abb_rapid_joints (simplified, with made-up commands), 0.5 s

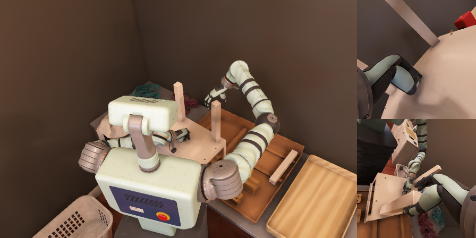R joints 79 42 -51 66 154 -115 -30, 497 -114 488, -1 1 -100, -39 92 2, 59, tips 13 4 105, 18 75 106, 4 76 105. L joints 35 37 -58 104 17 -45 62, 474 35 243, 35 -23 -91, -75 52 -42, 0, tips 18 -37 68, 14 -43 105, 5 -37 62. Torso joints 420. Base. Camera -488 -314 1373, 67 27 -69, 29 -95 -9
T_ROB_R: MoveAbsJ [78.5,41.6,-50.7,66.4,153.9,-115.0,-30.4], v10, fine, tool0;
T_ROB_R: g_MoveTo 59.2;
T_ROB_R: Set_thumb [12.6,3.6,104.6];
T_ROB_R: Set_index [18.2,75.2,105.6];
T_ROB_R: Set_middle [3.6,75.7,105.4];
T_ROB_L: MoveAbsJ [34.7,36.7,-58.0,103.8,17.2,-45.2,61.7], v10, fine, tool0;
T_ROB_L: g_MoveTo 0.0;
T_ROB_L: Set_thumb [17.7,-37.2,67.5];
T_ROB_L: Set_index [14.0,-42.6,105.2];
T_ROB_L: Set_middle [5.3,-36.8,62.3];
Set_torso [420.5];
Set_base [0.0,0.0,0.0];

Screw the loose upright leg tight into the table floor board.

T_ROB_R: MoveAbsJ [78.1,39.4,-50.9,62.8,152.1,-115.0,-32.9], v40, fine, tool0;
T_ROB_R: g_MoveTo 59.8;
T_ROB_R: Set_thumb [12.3,3.2,104.5];
T_ROB_R: Set_index [18.2,75.4,105.6];
T_ROB_R: Set_middle [3.6,75.5,105.4];
T_ROB_L: MoveAbsJ [34.7,36.1,-58.6,102.2,17.1,-44.5,61.4], v20, fine, tool0;
T_ROB_L: Set_thumb [17.8,-37.3,67.1];
T_ROB_L: Set_index [13.7,-45.4,104.7];
T_ROB_L: Set_middle [4.4,-36.4,62.3];
Set_base [0.0,-0.3,0.0];
